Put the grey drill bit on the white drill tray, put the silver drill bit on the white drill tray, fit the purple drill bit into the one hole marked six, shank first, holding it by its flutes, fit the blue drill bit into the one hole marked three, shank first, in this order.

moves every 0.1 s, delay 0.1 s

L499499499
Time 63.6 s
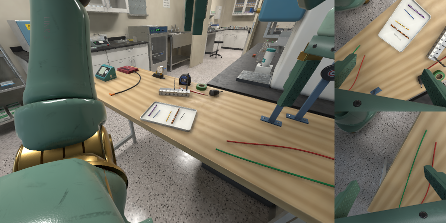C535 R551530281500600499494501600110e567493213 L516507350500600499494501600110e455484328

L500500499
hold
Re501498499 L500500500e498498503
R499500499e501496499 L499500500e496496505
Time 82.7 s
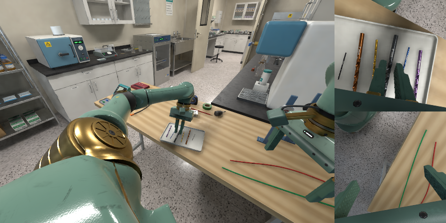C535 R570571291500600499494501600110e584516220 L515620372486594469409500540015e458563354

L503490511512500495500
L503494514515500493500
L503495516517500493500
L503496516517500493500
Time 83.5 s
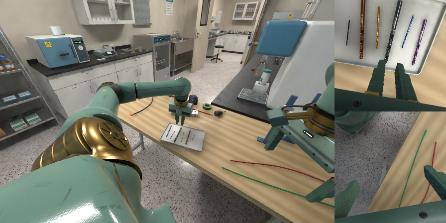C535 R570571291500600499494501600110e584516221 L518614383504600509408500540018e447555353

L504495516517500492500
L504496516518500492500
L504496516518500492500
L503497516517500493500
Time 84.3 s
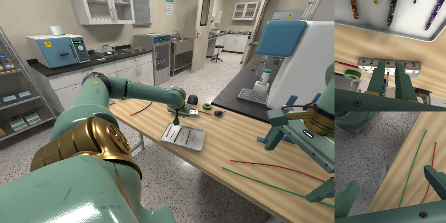C535 R570571291500600499494501600110e584516221 L521611397524580555408500540018e440546352

L503498515518500492500
L503498515517500492500
L503498514517500493500
L503498513516500493500
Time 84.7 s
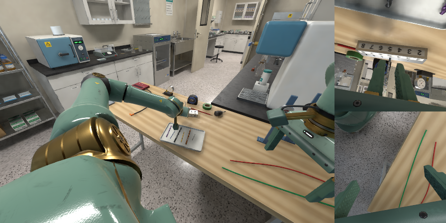C535 R570571291500600499494501600110e584516221 L523610404533558575409500540018e440548351

L502497511513500494500
L501498507509500496500
L500498504506500498500
L500499502503500499500
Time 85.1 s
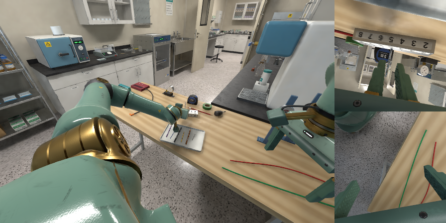C535 R570571291500600499494501600110e584516221 L524609408537542583409500540018e441551351

hold
hold
L500499499
L500499500
L502501505
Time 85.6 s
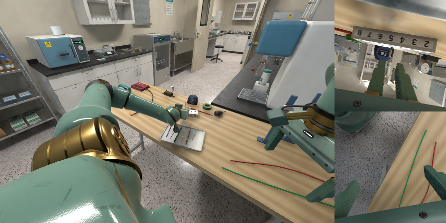C535 R570571291500600499494501600110e584516221 L524609409537541583409500540018e441552351

L505502511
L507504517500500499500
L509505520
L508504517
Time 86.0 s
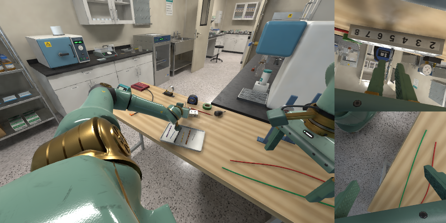C535 R570571291500600499494501600110e584516221 L526611414537541584409500540018e442555352

L506502513
L503501508
L502500505
hold
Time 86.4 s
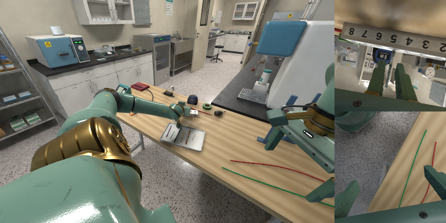C535 R570571291500600499494501600110e584516221 L529612419537541583409500540018e445560352

hold
hold
L499499500499500500496
hold
hold
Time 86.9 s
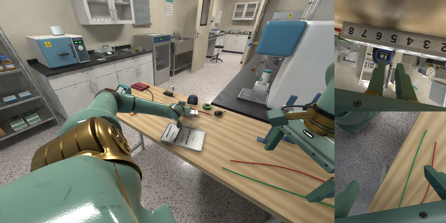C535 R570571291500600499494501600110e584516221 L529612420537541583409501541018e445560352

L500500499500500500497
hold
L500500499500500500497
hold
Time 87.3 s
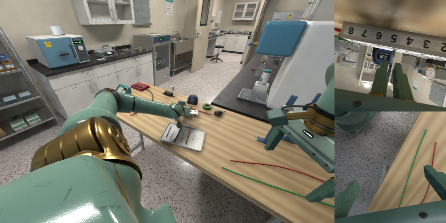C535 R570571291500600499494501600110e584516221 L529612420537541583409501540005e445560352

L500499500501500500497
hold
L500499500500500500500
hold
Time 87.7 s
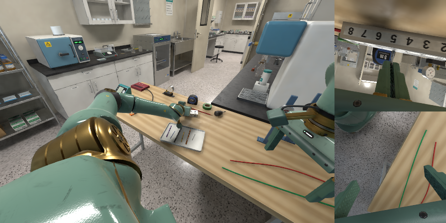C535 R570571291500600499494501600110e584516221 L529612420537541583409500540003e445561352

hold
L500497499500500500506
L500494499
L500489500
